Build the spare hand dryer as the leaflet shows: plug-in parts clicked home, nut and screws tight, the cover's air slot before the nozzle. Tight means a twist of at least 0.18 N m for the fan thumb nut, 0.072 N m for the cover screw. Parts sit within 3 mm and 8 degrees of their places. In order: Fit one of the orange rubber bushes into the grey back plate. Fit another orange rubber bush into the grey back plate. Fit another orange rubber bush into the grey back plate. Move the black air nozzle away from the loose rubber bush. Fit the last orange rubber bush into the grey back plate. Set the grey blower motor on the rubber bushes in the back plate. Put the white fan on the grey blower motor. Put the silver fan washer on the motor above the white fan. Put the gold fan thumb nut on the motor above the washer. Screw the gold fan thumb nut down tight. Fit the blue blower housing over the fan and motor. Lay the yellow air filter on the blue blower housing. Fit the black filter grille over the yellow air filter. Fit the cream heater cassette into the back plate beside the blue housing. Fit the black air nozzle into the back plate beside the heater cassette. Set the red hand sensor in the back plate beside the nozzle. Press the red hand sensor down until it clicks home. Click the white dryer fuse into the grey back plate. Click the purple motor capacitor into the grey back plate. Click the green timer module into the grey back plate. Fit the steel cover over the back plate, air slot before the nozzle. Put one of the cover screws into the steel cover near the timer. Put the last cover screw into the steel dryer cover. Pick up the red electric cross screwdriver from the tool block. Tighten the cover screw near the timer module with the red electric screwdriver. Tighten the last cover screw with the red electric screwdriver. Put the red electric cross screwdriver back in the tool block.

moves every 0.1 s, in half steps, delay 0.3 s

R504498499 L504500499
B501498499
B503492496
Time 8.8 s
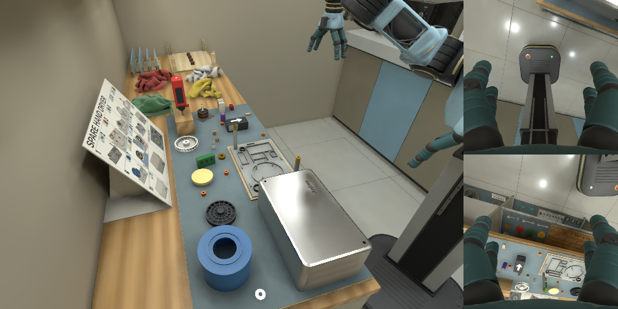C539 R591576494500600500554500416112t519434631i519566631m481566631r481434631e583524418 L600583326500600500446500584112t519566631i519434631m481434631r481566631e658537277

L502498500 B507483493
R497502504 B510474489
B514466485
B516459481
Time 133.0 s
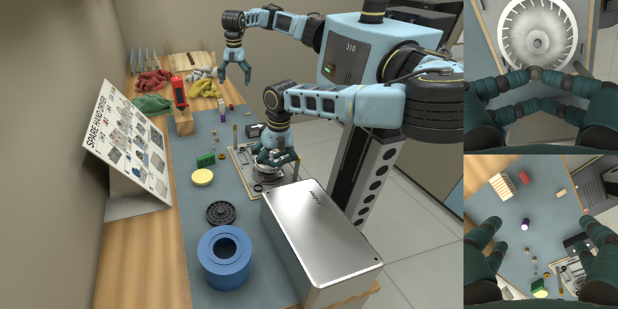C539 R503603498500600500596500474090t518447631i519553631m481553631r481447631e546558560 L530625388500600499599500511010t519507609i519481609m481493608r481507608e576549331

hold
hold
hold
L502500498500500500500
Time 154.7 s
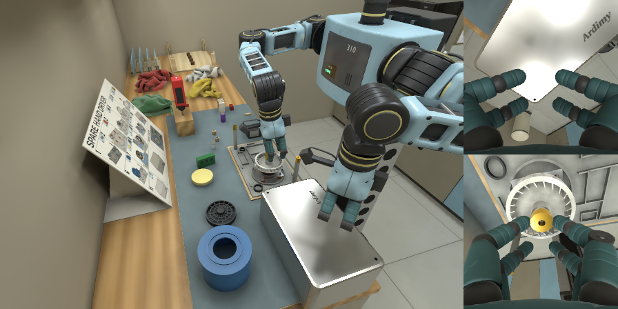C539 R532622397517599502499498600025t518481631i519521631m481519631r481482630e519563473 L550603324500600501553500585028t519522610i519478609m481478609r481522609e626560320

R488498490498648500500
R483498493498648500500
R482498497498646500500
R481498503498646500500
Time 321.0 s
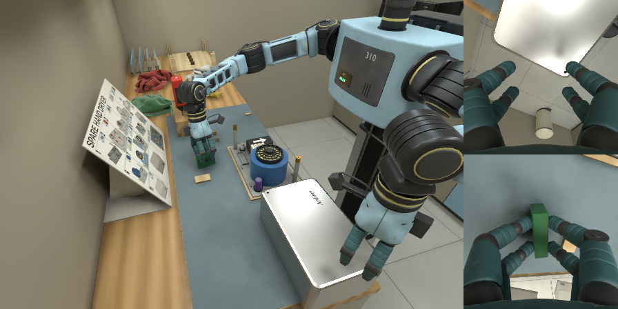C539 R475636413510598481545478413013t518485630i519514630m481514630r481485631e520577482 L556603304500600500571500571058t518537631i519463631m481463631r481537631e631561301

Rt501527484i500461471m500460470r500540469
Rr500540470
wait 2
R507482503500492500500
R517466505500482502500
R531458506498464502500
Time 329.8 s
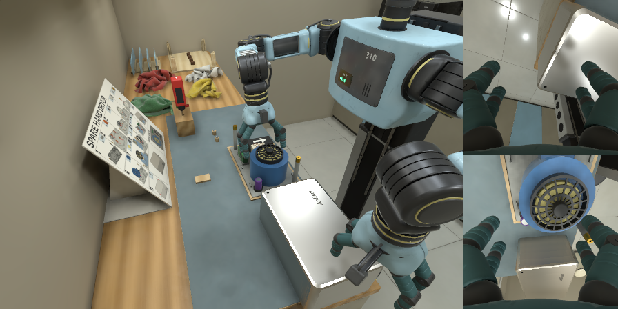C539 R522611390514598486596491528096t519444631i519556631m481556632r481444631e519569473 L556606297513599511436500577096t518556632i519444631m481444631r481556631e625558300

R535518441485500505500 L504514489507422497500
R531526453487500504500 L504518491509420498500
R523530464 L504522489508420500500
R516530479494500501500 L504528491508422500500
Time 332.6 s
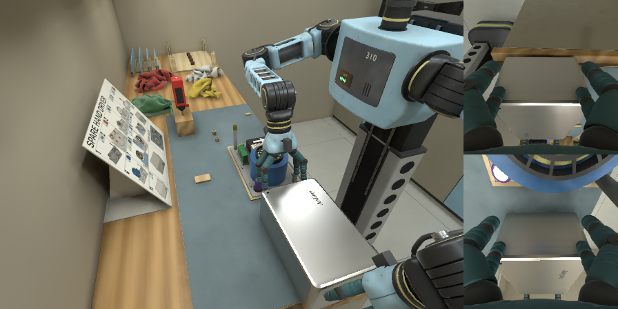C539 R532624370508596472596500528096t519444631i519556631m481556632r481444631e523577462 L556624293492595529404500472096t518556632i519444631m481444631r481556631e633563301

R509504485 L496502520
R507500485 L496498522
R506498489
L497498518
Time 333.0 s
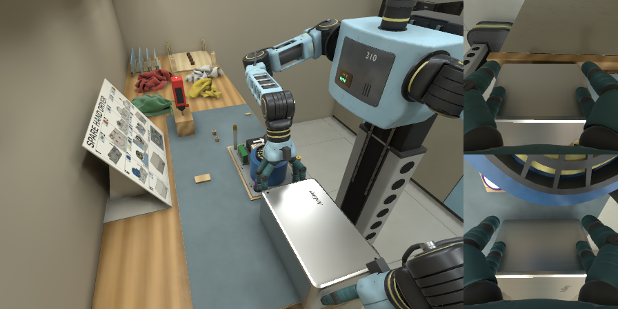C539 R533629369508596472596500528096t519444631i519556631m481556632r481444631e524578462 L555629294492595529404500472096t518556632i519444631m481444631r481556631e632563301

Rm500499500
Rr500499500
Lr500499500
Lm500499500
R508494491 L497494518
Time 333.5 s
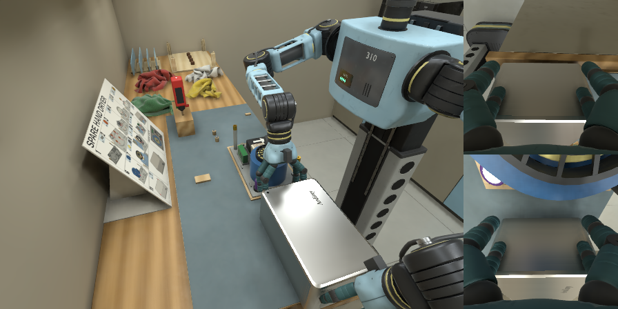C539 R533629368508596473596500529096t519444631i519556631m481557631r481445631e524578460 L555629295492596528404500471096t518556632i519444631m481444631r481556631e632563301

R508488491m500498500 L497490518r500499500
R508480491r500498500 L497480516
R508468491 L497470516
R508468491 L499468516
hold
R508486491m500498501
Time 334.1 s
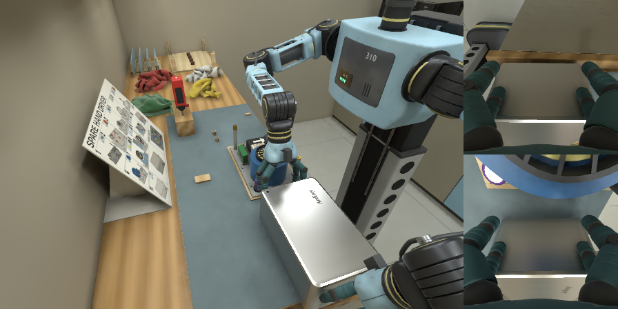C539 R532627368508596473596500529096t519444631i519556631m481556631r481444631e524577460 L555627295492596528404500471096t518556632i519444631m481444631r481556631e633563301

Lm500499500
Rr500499499
hold
R508488491 L497492516
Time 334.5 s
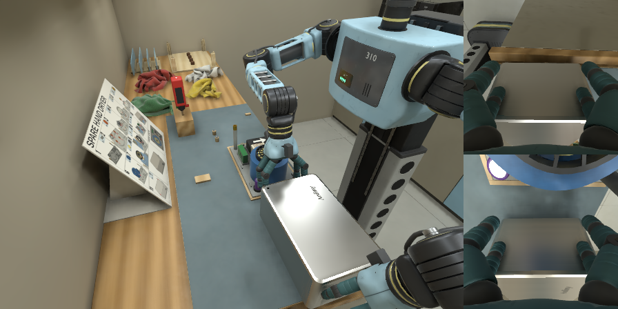C539 R533625368508596473596500529096t519444631i519556631m481556631r481444631e524576460 L555624295492596528404500471096t518556632i519444631m481444631r481556631e633563302

R508468491 L497470516
R507444493 L497446518r500498500
R506420501 L495422526
R502406513 L493408537m500499500
R497402526r500499500 L489404551r500499501
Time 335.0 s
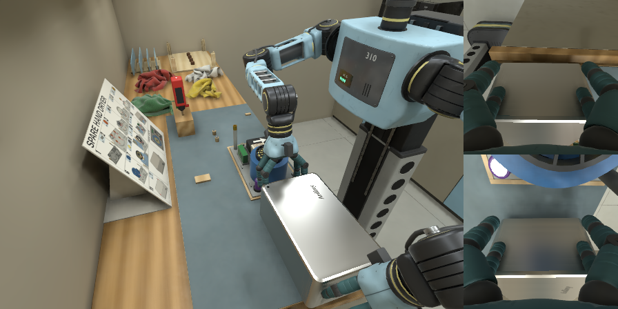C539 R533623368508596473596500529096t519444631i519556631m481556631r481444631e523576460 L555623295492596528404500471096t518556632i519444631m481444631r481556631e633563302

R495406540 L486408565
R492414553498502500500 L481416578
R490422563r500499501 L478426587
R487432571 L476434595
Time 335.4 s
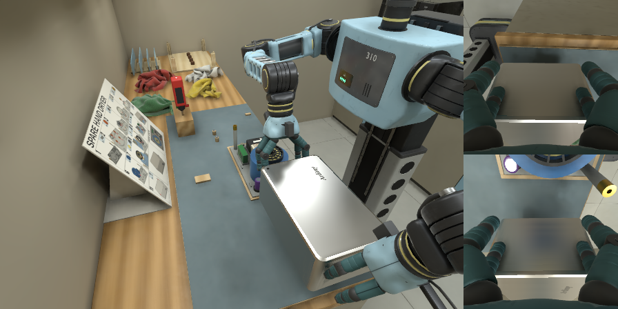C539 R532609372508596473596500529096t519444631i519556631m481556631r481444631e522570462 L554609298492596527404500471096t518556632i519444631m481444631r481556631e633562302

R486442577m500498501 L475442601
R485452581 L474452605504502501500
R484458585498504500500 L474460609
R484466587 L473466611
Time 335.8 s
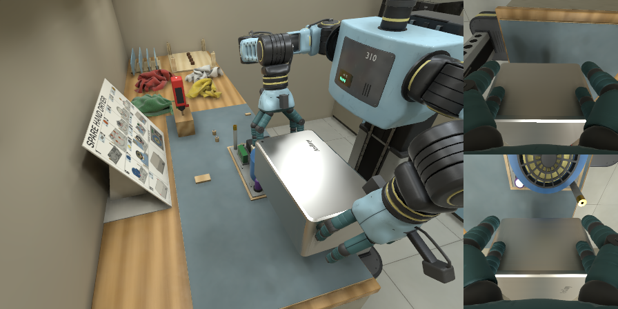C539 R529597385508596473596500529096t519444631i519556631m481556631r481444632e519565474 L551597311492596527404500471096t518556632i519444631m481443631r481555631e630560301

R484470588r500499499 L473472613e458476498
R483476590r500499499 L472478615504502501500e451470499
R483480590m500498500 L472482615m500501501r500501500
R483484590 L472486615504502501500
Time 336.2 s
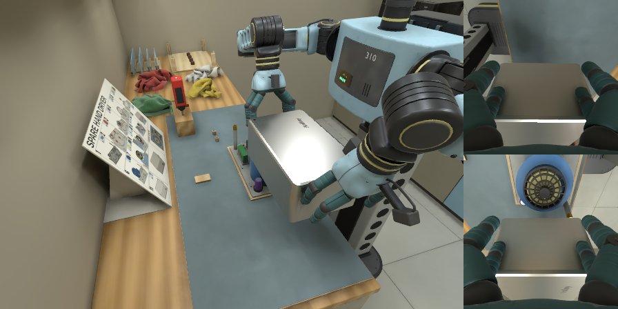C539 R526592398507596473596501528096t519444631i519556631m481556631r481444632e518564484 L547592324492596527404500472096t518556632i519444631m481443631r481555631e626558301

R483490592 L472490617
R483494592498504500500 L472494617
R483498592 L472498617504502503500
R483502590r500501500 L472502615m500500499
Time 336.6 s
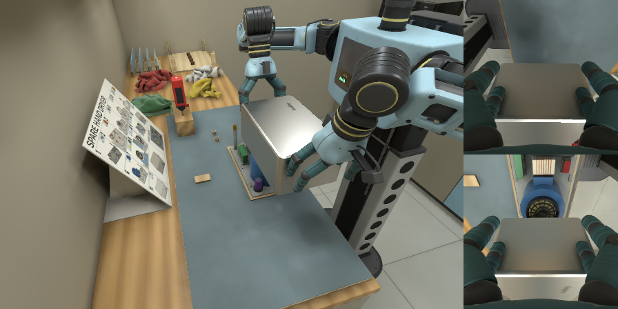C539 R522589414507596473596501527096t519444631i519556631m481555631r481443631e520564499 L543589340492596527404500473096t518556632i519444631m481444632r481556631e619554300

R483508590m500499500 L472508615504502503500r500500499
R484516588 L473516613
R507496483500500500500 L507496483500500500500t500501500i500499500m500499500r500501500
Rm500500501 L517490450r500501500
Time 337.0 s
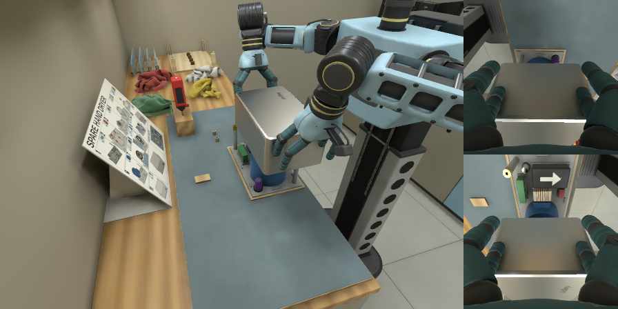C539 R518589431507596473596501526096t519444631i519556631m481555631r481443631e526565514 L538590356492596528404500474096t518556632i519444631m481444631r481556631e609549302

hold
Lr500501500
hold
hold
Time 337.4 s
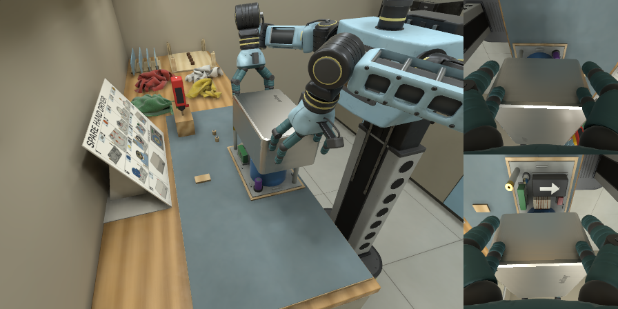C539 R518589431507596473596500527096t519444631i519556631m481556631r481444631e527566515 L538590357492596528404500474097t518557632i519443631m481443631r481557631e607549302

Rm500500499 Lr500499500
R502502502502500500500 L504504501502500500500t500499500i500503501m500503501r500496501
R507510497509498504500 L509518494509498504500t500495501i500509502m500509502r500490502
R509526498519498506500 L516542491519498508500t500499500i500502501m500502501r500497501
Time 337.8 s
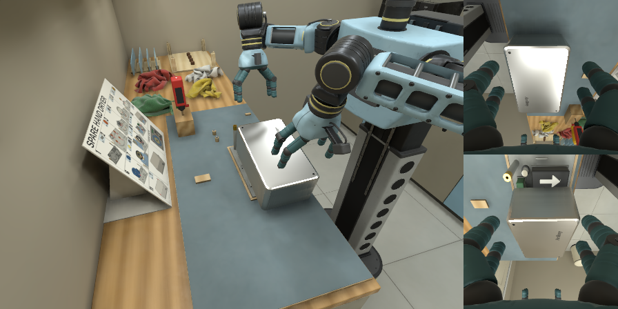C539 R518589430507596473596501526096t519444631i519556631m481556632r481444631e527566515 L539589356492596528404500474098t518557632i519443631m481443631r481558631e608550302

R510556500525498509500 L520580490525498509500i500498499m500498499r500502499
R508578500525498509500 L520608490527498509500
R508582501519498506500 L518626493521498508500
R504566501 L513622494513498505500
